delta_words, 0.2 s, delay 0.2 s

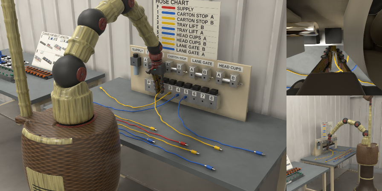R 88 715 1809, 12 98 15, 79 0 -61, 13. Base. Camera 805, -1 38 92, 100 2 0

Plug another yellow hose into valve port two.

R left 1 up 1 tipaway 0 open 11
